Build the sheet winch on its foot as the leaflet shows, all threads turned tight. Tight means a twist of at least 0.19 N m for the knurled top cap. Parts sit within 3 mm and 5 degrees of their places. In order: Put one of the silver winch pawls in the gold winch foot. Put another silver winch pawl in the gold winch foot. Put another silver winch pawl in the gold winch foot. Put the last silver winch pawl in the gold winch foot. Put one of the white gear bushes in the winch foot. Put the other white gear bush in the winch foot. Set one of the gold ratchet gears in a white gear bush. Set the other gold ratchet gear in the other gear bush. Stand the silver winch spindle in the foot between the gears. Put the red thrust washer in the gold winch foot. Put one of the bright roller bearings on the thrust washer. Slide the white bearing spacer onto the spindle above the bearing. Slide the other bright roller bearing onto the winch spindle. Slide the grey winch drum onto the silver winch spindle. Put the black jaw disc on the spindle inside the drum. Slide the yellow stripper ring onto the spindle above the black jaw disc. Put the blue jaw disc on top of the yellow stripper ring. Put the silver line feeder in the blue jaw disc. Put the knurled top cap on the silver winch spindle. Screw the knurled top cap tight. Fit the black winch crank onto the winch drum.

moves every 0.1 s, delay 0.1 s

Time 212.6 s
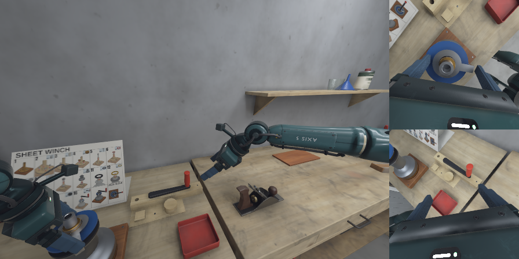C520 R513577354440576525538500592110e610530300 L423591309522594526574501433107e371531232 E482519

L507469496501500498500
L516462495503500497500
L524460495503500497500e505484500
L528463496503500496500e506482502
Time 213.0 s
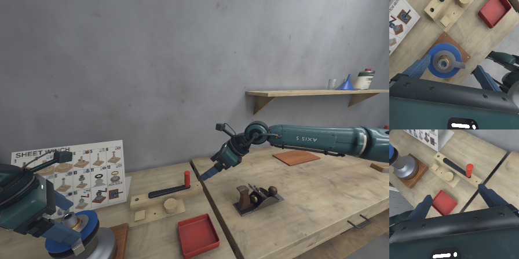C520 R513577354440576525538500592110e610530300 L427577307525593528574501433107e372526230 E482519

L524470497
L516481498501500498500
L508490499
hold
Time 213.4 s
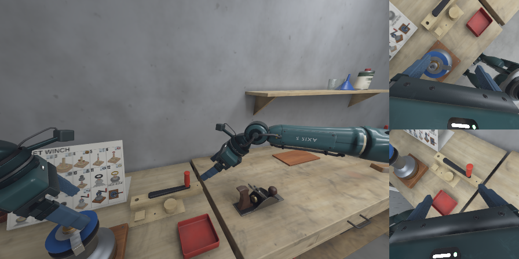C520 R513577354440576525538500592110e609530300 L436566306528591531574500433107e373522231 E482519

hold
hold
B499500495
B496499482
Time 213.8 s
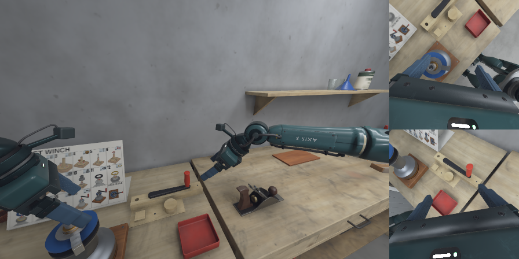C520 R513577354440576525538500592110e610530300 L436566306528591531574500433107e374522231 E482519

B492498464
B488497448
B487497441
B487497442
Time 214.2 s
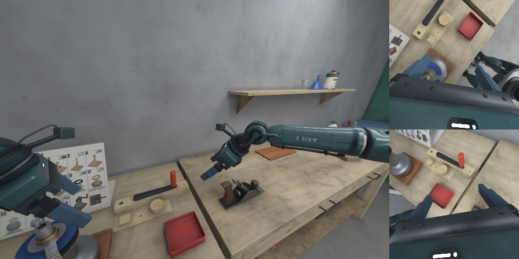C520 R513577354440576525538500592110e607530303 L436566306528591531574500433107e373522228 E482519

B489498452
B493499468
B497500486
hold
